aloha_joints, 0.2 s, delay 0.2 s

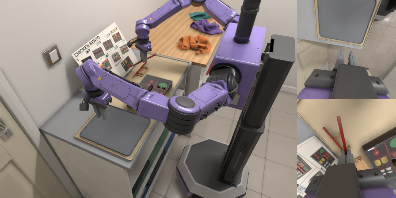R joints 125 8 40 79 116 74 -41, 569 -74 115, 4 -2 -100, -90 43 -5, 7. L joints 153 71 33 90 -34 -115 -42, 476 482 216, 0 0 -100, -100 1 0, 18. Torso joints 739. Base. Camera 34 916 850, 34 -64 -69, -90 -43 -4
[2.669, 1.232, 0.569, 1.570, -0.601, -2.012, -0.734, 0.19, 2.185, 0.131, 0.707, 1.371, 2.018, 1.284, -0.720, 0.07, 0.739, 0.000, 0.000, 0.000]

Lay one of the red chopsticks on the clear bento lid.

[2.670, 1.233, 0.569, 1.571, -0.601, -2.012, -0.734, 0.19, 2.259, 0.061, 0.699, 1.430, 2.044, 1.274, -0.288, 0.00, 0.739, 0.000, 0.000, 0.000]
